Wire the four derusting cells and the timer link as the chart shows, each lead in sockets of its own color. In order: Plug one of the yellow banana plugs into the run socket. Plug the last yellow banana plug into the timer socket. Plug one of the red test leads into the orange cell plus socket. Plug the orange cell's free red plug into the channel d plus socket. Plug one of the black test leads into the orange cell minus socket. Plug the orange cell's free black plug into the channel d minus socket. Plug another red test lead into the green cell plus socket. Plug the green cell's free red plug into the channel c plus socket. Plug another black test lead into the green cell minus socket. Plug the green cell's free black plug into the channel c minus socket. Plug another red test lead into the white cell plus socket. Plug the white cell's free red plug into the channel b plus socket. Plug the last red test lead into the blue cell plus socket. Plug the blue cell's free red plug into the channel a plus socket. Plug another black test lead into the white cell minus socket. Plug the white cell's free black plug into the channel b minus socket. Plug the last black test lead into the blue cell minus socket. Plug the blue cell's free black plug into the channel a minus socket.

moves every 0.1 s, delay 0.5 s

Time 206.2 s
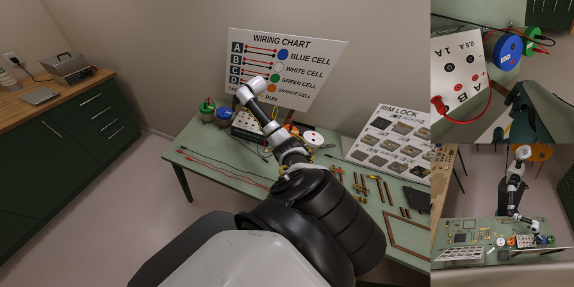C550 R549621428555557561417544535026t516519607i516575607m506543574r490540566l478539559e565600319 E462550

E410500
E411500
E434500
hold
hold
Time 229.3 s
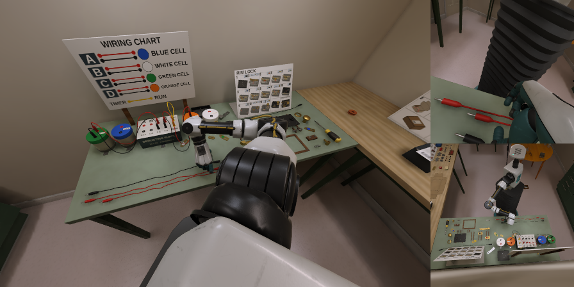C550 R499655341527596502510500401023t517521606i517572608m506544575r490540566l478539559e550590336 E436550

R499506499t500504500
Rt499500500i500498499
Rt499505499i501493497m501500498r500500498l501500499
Rt500509497i502490495m501500497r500500497l501500497
Rt500510497i502491495m500500497
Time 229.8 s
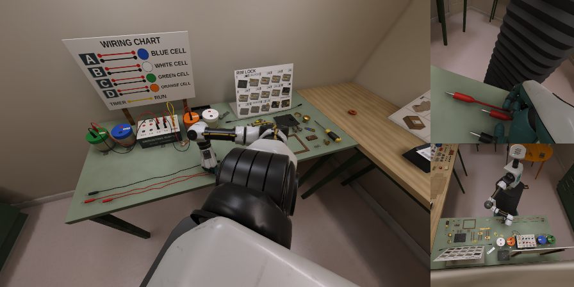C550 R504664342527596503512500401015t517525606i517566608m506544574r490540566l478539559e552594332 E436550

Rt499500501i499505502m500500502r500500502l500500501
Rt498501502i499500504
Ri499502504
Rt499503501i500502501l500500501
Rt499504501
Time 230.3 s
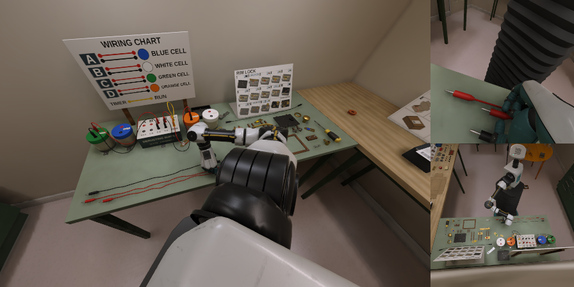C550 R503664343527596505512502401006t519530604i519558604m507544572r490540564l479539557e551596332 E436550

Rt499505500
Rt499505500
hold
hold
hold
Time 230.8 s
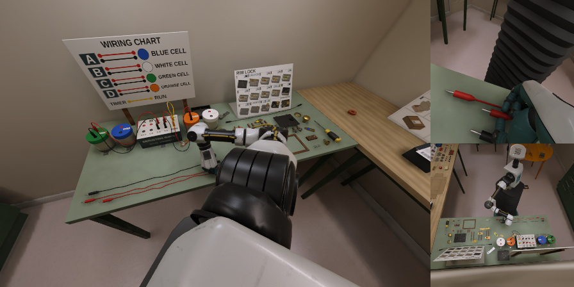C550 R504664343527596505512502401005t519532606i518561608m507544574r490540566l478539559e551596331 E436550

Rt499495501
Rt499500499i500495498m500500499r500500499l501500499
Rt500506496i502490495m500500497r500500497l501500497
Rt501513492i503485492
Rt501513492i503486492m500500497r500500497
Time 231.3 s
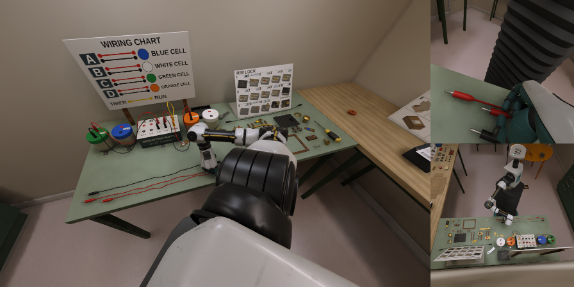C550 R504665342527596505512501401000t519538606i518563608m507544574r490540566l478539559e551596331 E436550

Rt501514492i502485492m500500497r500500497l501500498
R499496500m500500497l501501498
R499492499m500500497r500500497l500500498
R499489499m500500497r500500497l500500498
R499487499t501511494i502489494m500500497l500500498
